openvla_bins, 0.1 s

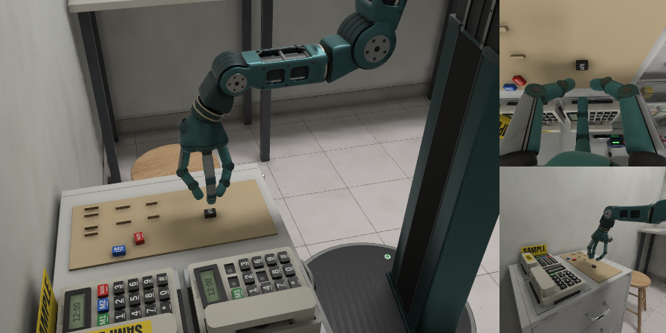R -80 52 999, 8 96 28, 94 1 -33, 28, tips 0 -23 153, 19 11 152, -19 11 153. Base. Camera 696, 0 -81 -58

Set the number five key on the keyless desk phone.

128 129 129 128 128 128 49 128 128 128 128 128 128 128 128 128 128 128 128
